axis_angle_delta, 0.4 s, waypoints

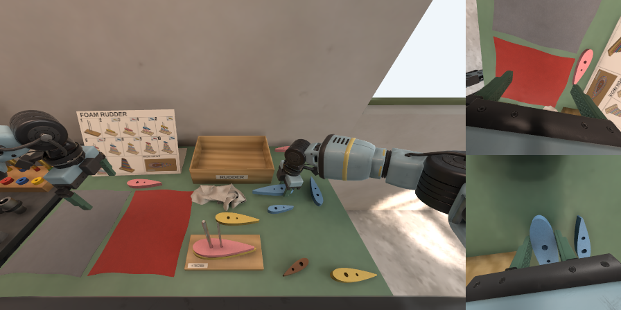R 539 -216 36, 0 0 -100, -100 -8 0, 41. L 434 402 195, 1 -1 -100, 100 0 1, 110. Base. Head 0 43. Camera 159 0 587, 73 0 -68, 0 -100 0

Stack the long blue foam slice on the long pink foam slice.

right position: -4.9 0.8 10.8; rotation: 0.01 0.01 1.00 26.6; gripper: 4.1
left position: 0.0 0.0 0.0
base: 0.0 0.0 0.0
head: 0.0 -0.1
